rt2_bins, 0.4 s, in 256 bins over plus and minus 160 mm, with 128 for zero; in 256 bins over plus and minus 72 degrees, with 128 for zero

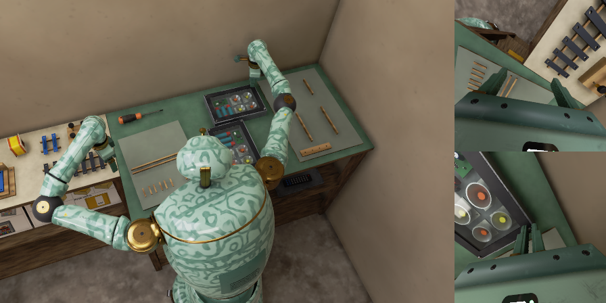R 647 -508 855, -1 0 -100, 86 -51 -1, 8. L 524 241 916, 0 0 -100, 98 21 0, 90. Base. Camera -296 251 2138, 44 -30 -85, -50 -86 5

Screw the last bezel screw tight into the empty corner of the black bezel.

0 127 128 128 128 127 169 219 128 128 128 128 128 128 46 128 128 128
